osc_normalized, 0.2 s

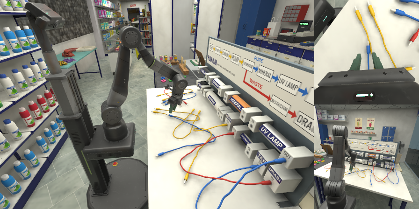R 443 88 67, -18 17 -97, 67 74 0, 33. Base. Camera 305 -789 635, 4 86 -51, 100 -7 -5

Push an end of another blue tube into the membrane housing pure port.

[0.053, -0.097, -0.148, 0.084, 0.098, -0.060, 0.39, 0.000, 0.000, 0.000]
